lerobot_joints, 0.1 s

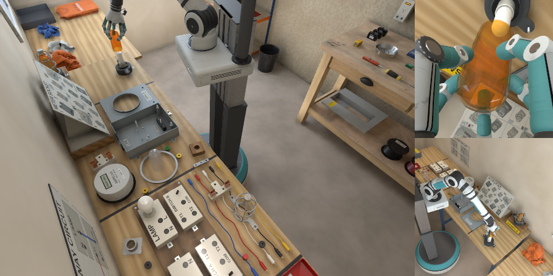R joints 58 40 94 28 41 -165, 449 -482 1128, 34 4 -94, 6 100 6, 53, tips 0 -32 146, 34 -11 146, 22 29 146, -20 29 146, -31 -10 146. Torso joints 904. Base. Camera 414 1011 1889, -22 -58 -78, -94 35 0
{"j1.pos": 58.3, "j2.pos": 40.0, "j3.pos": 93.7, "j4.pos": 27.9, "j5.pos": 41.0, "j6.pos": -164.7, "grip.pos": 33, "thumb_x.pos": 0.0, "thumb_y.pos": -32.0, "thumb_z.pos": 145.7, "index_x.pos": 34.0, "index_y.pos": -11.1, "index_z.pos": 146.2, "middle_x.pos": 21.7, "middle_y.pos": 28.9, "middle_z.pos": 146.1, "ring_x.pos": -20.4, "ring_y.pos": 28.8, "ring_z.pos": 146.1, "little_x.pos": -31.3, "little_y.pos": -9.9, "little_z.pos": 146.2, "t1.pos": 904.0, "forward.pos": 0.0, "left.pos": 0.0, "turn_left.pos": 0.0}

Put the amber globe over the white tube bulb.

{"j1.pos": 57.7, "j2.pos": 41.0, "j3.pos": 92.9, "j4.pos": 26.2, "j5.pos": 41.4, "j6.pos": -162.8, "grip.pos": 24, "thumb_x.pos": 0.0, "thumb_y.pos": -20.6, "thumb_z.pos": 141.0, "index_x.pos": 15.9, "index_y.pos": -3.7, "index_z.pos": 138.2, "middle_x.pos": 10.4, "middle_y.pos": 12.9, "middle_z.pos": 139.0, "ring_x.pos": -9.1, "ring_y.pos": 12.0, "ring_z.pos": 138.3, "little_x.pos": -16.3, "little_y.pos": -1.1, "little_z.pos": 139.3, "t1.pos": 904.0, "forward.pos": 0.1, "left.pos": -0.1, "turn_left.pos": 0.0}
